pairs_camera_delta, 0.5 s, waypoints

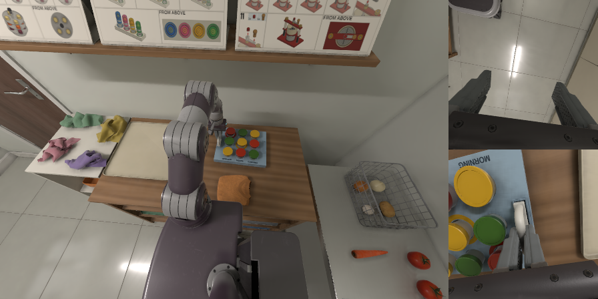R -30 -78 935, 7 56 82, -99 -8 14, 11. L -411 748 288, 0 54 84, -7 84 -54, 94. Base. Head -86 57. Camera 838, 0 -54 -84

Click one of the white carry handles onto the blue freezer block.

R: position x=-2 y=+3 z=+8 rotation rx=+0.0 ry=+0.0 rz=-0.1 grip=-11 | L: position x=+0 y=+1 z=+0 rotation rx=+0.1 ry=+0.0 rz=+0.0 | base forward=+0 left=+0 turn_left=+0.0 | head pan=+0.1 tilt=+0.0
